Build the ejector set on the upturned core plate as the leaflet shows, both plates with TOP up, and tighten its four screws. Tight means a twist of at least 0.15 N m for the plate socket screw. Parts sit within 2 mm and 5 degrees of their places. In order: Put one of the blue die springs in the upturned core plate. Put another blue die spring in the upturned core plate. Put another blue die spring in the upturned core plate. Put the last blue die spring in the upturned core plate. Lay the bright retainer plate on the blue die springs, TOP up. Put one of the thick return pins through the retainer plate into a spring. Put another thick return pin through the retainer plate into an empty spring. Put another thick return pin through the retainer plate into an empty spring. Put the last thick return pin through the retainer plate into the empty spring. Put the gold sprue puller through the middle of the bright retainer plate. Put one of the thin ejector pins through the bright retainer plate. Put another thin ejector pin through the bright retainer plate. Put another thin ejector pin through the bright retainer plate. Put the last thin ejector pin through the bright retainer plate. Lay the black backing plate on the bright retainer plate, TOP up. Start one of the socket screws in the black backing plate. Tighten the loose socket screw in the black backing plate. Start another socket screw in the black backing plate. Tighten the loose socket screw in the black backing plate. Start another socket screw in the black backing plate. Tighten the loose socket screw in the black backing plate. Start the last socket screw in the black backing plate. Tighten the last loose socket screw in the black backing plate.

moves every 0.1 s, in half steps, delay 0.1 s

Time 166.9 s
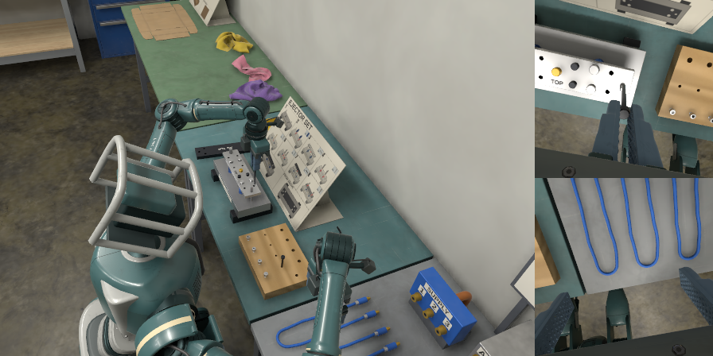C543 R549725382500600500540500408110e531698314 L505728509500600500538500407010e438697531

L464498602e460520512
L467498596
L472506575
L483514551
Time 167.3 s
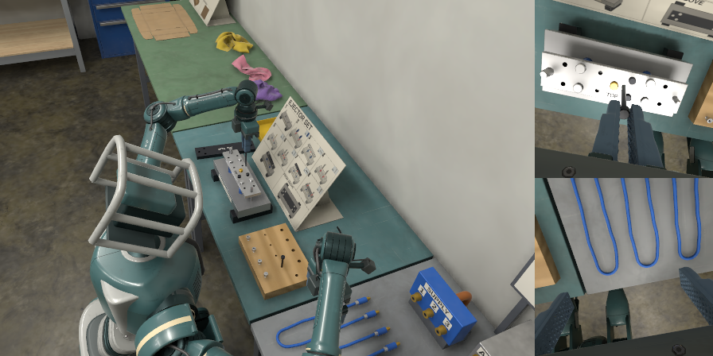C543 R549725382500600500540500408110e531698314 L497728531500600500538500407010e429702534

L493512526
hold
L500500500
hold
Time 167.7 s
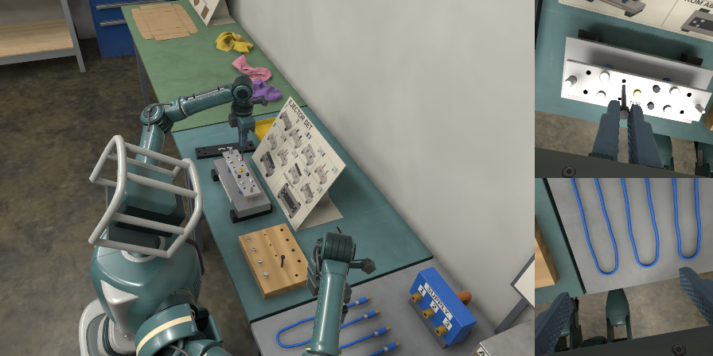C543 R549725382500600500540500408110e531698314 L495730538500600500538500407010e426704534

L500502500
L500510500
L502518499498500501500
L502522499
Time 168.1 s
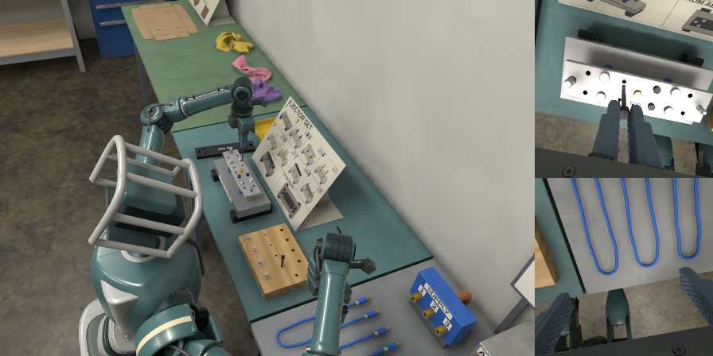C543 R549725382500600500540500408110e531698314 L495732538499600500538500407010e426705534

L500520500
L500516500
L500512500
L500510500
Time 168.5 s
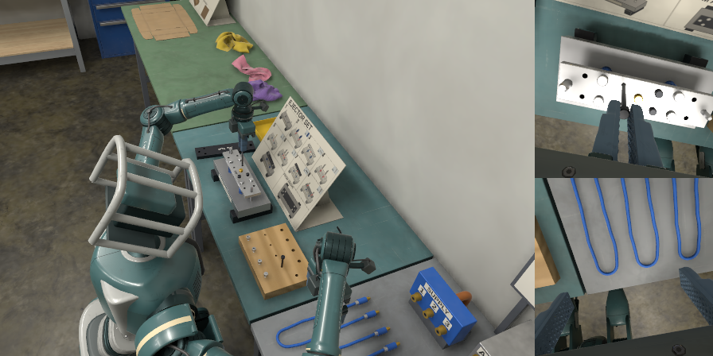C543 R549725382500600500540500408110e531698314 L495736538499600500538500407010e425706535

L500508500
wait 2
L500500500
hold
L500504500
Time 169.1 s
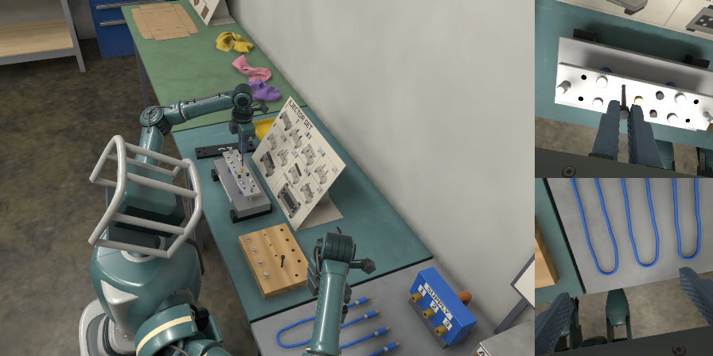C543 R549725382500600500540500408110e531698314 L495737538499600500538500407010e425707535

L500520500
L500538500
L500548500
L500548500
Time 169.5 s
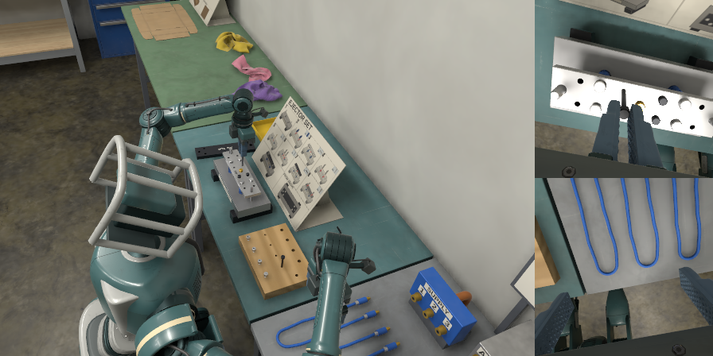C543 R549725382500600500540500408110e531698314 L495744538499600500538500407010e424710535

L500548500
L500544500e491508501
L500534500
L500522500
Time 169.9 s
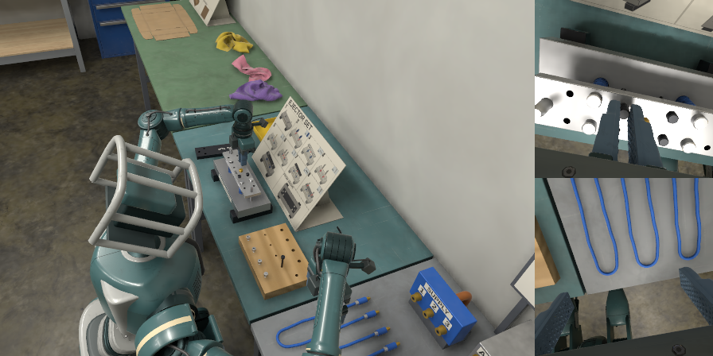C543 R549725382500600500540500408110e531698314 L495753538499600499538500407010e422712536

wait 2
L500502500
hold
L500502500500500500510
L500502500500500500507
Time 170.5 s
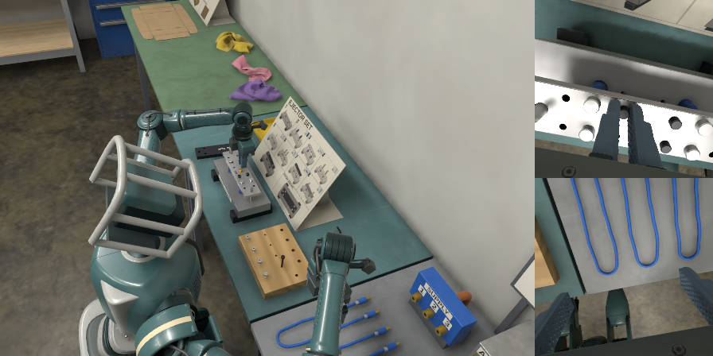C543 R549725382500600500540500408110e531698314 L495754538499600500538500407010e422712536

hold
hold
L500494500
L502472499
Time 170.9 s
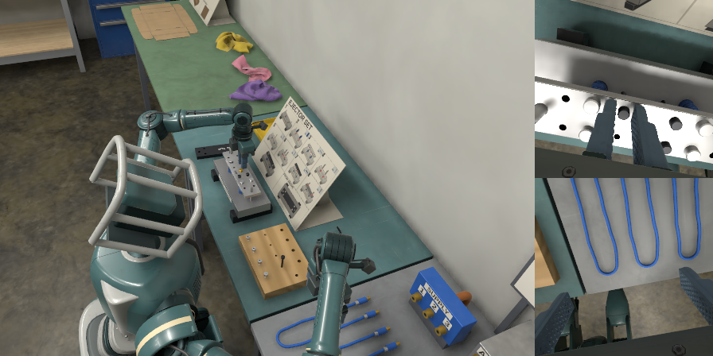C543 R549725382500600500540500408110e531698314 L495754538499600500538500407017e422712536

L503448493500500500508
L512442466
L522454438
L529482417e536474493
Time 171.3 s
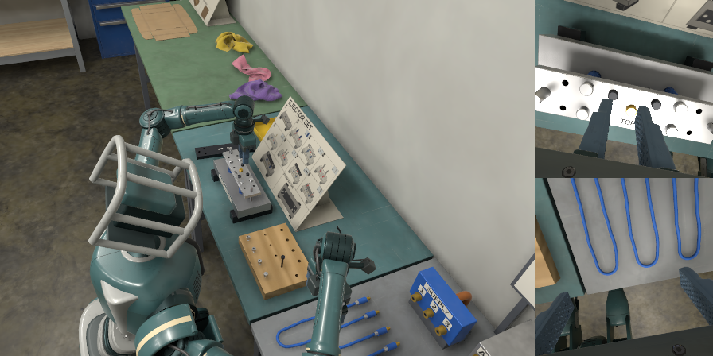C543 R549725382500600500540500408110e531698314 L497744533500600500538500407025e424710535

L535506403e541478493
L536516398e547482491
L538518397e555482488
L538520397e561480484
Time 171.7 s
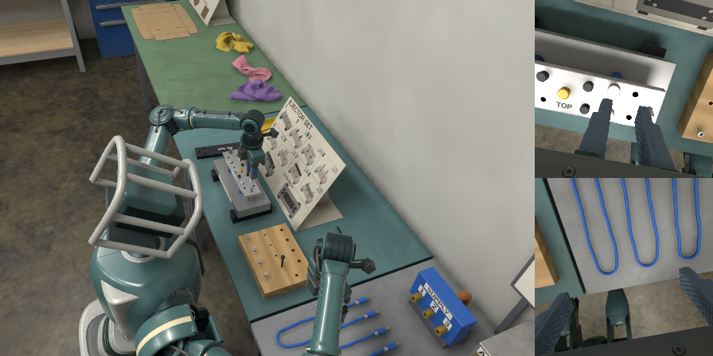C543 R549725382500600500540500408110e531698314 L504745512499600500538500407025e433705534

L538518397
L535518396
L536518398
L536518398
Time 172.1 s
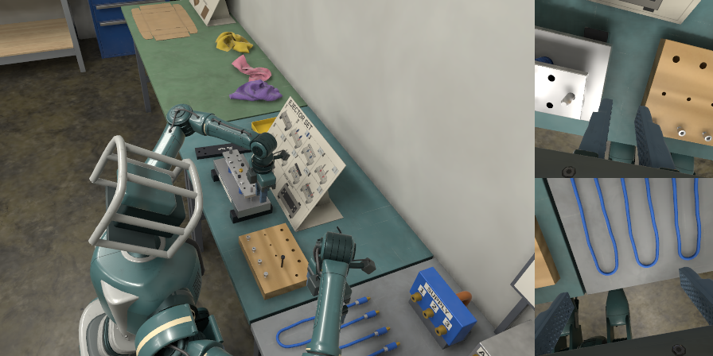C543 R549725382500600500540500408110e531698314 L513749489499600500538501407025e448701530

L538518397e576482455
L536518398e576482448
L536518398e576488444
L538518397e574494438
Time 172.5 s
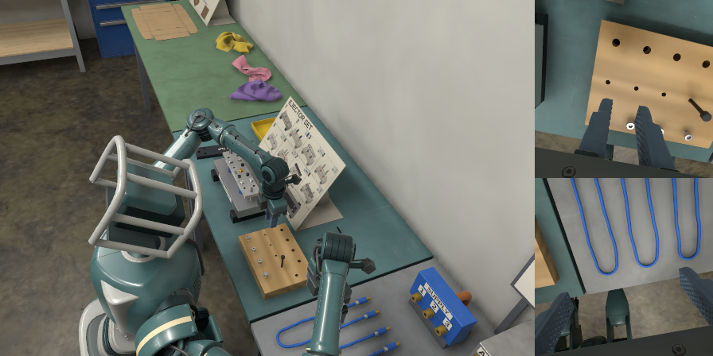C543 R549725382500600500540500408110e531698314 L522754464499600500538501407025e469697517

L537518400e571498433
L532516413e558500439
L523512433
L512506464
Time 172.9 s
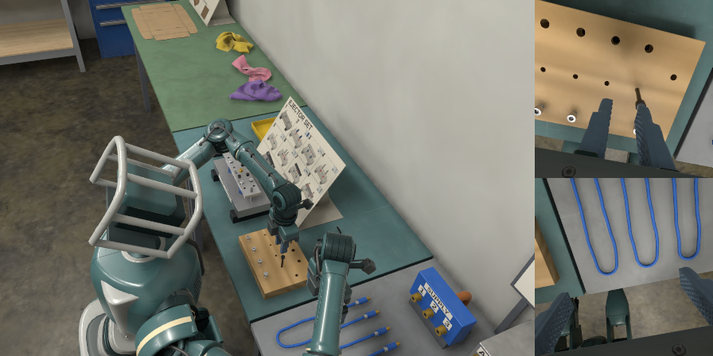C543 R549725382500600500540500408110e531698314 L528757447499600500538501407025e480696506

hold
hold
hold
L501512502500498500500
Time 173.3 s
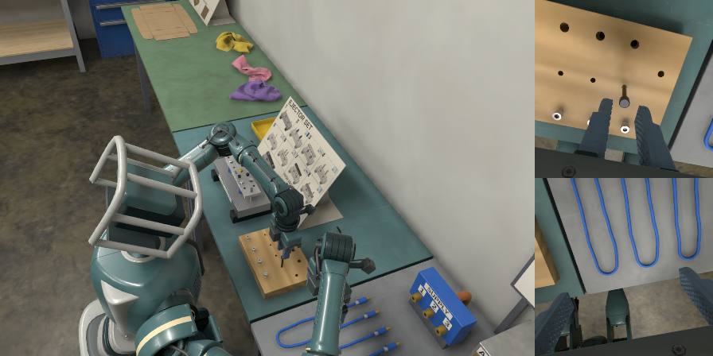C543 R549725382500600500540500408110e531698314 L529757444499600500538500407025e483697502

L503524501
L500526500
L500520500
L500512500
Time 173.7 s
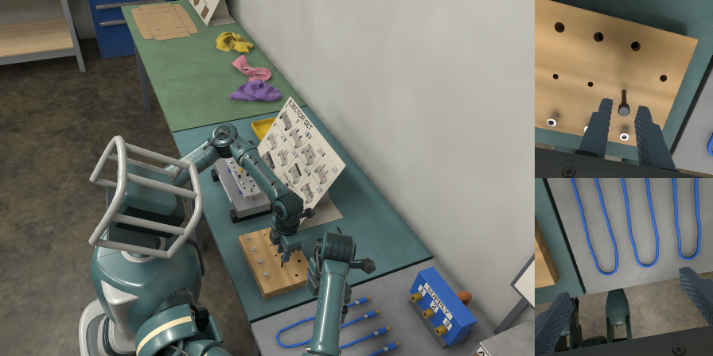C543 R549725382500600500540500408110e531698314 L529762444499600500538500408025e484699503

hold
hold
L500500500500500500475
hold
hold
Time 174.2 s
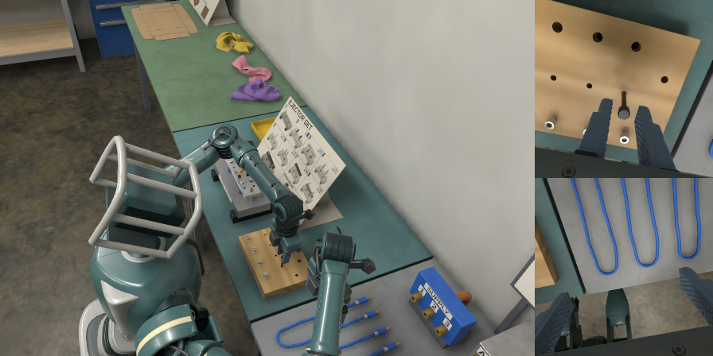C543 R549725382500600500540500408110e531698314 L529763444499600500538500408023e484699503

hold
hold
hold
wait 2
L500474500
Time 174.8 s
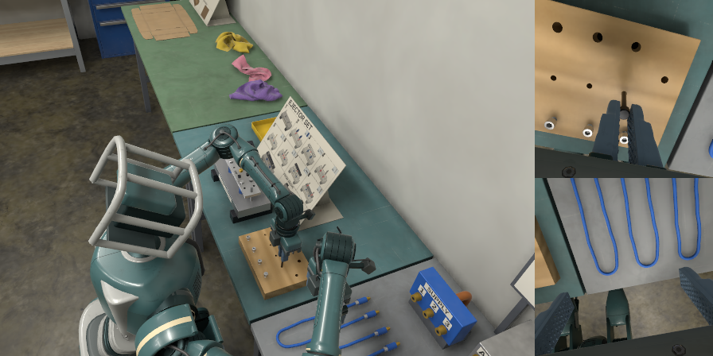C543 R549725382500600500540500408110e531698314 L530763444499600500538500408010e484699503

L498448504
L491434515
L483436533e466468522
L469446558
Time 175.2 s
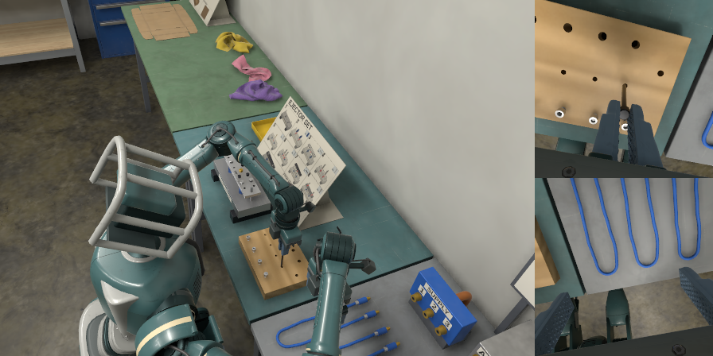C543 R549725382500600500540500408110e531698314 L528752446500600500538500408010e480694505

L457458578
L453464585
L451464586
L451464586e424500552
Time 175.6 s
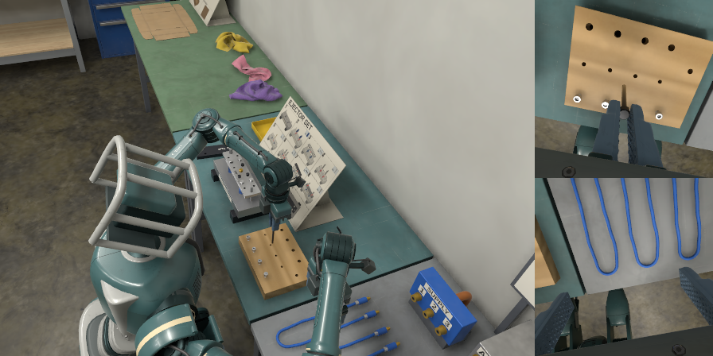C543 R549725382500600500540500408110e531698314 L520743460500600499538500408010e469693515

L452466588e422502546
L453470590e425508542
L454472592e426514536
L457476592e428520532
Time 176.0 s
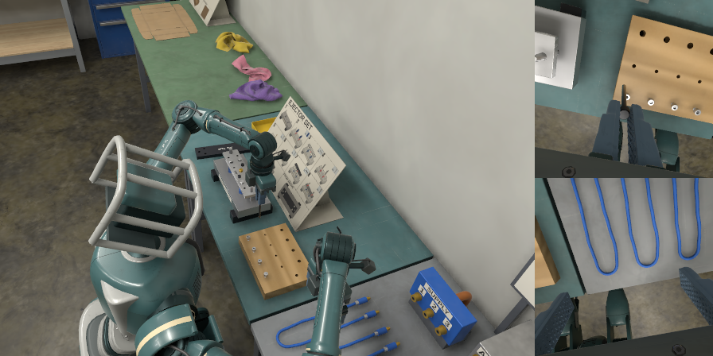C543 R549725382500600500540500408110e531698314 L510736480500600499538500408010e452694525

L457480595e430524529
L461482597e434524524
L462486599e438524519
L463492598
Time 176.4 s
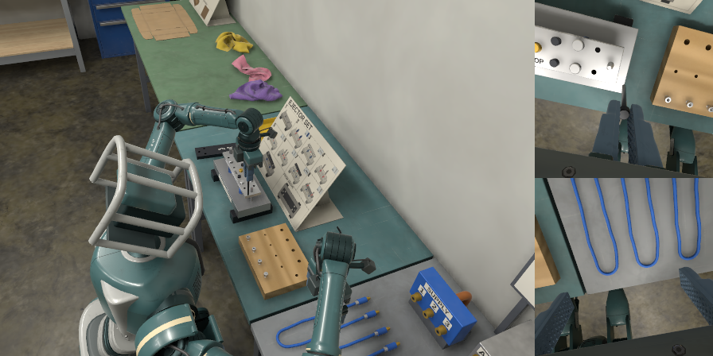C543 R549725382500600500540500408110e531698314 L500731500500600499538499408010e436699532

L465494597
L464498599
L467500596
L474500581
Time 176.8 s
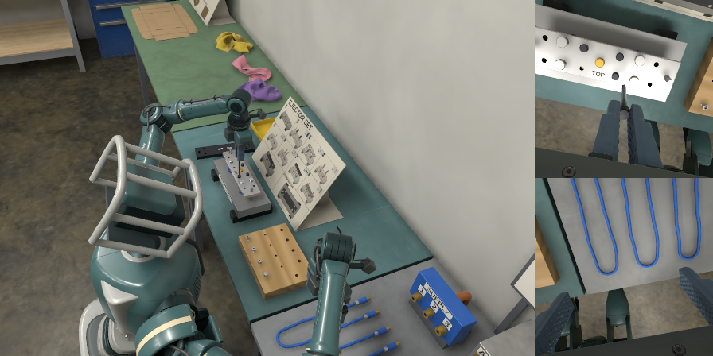C543 R549725382500600500540500408110e531698314 L492730521500600499538500408010e425705534

L481500560
L490500533
hold
hold
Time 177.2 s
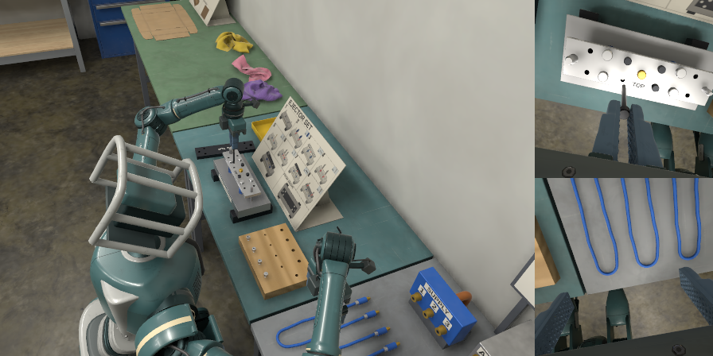C543 R549725382500600500540500408110e531698314 L488730535499600499538500408010e421708535

hold
hold
L503512501
L503524501502500499500
